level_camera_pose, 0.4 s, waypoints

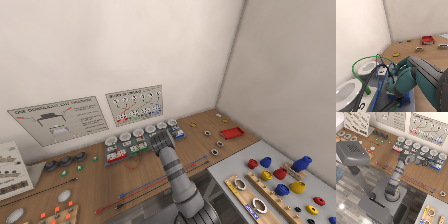R 35 687 692, -28 54 79, 94 0 34, 1, tips 14 30 91, 15 49 92, 5 38 52. Base. Camera 756, 0 57 82, 100 0 0
R509672423472554579594500534001t500500500i500500500m500500500 B500500500

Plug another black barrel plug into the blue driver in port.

R508674423472554579594500534000t501509495i502491495m500500501 B500499500
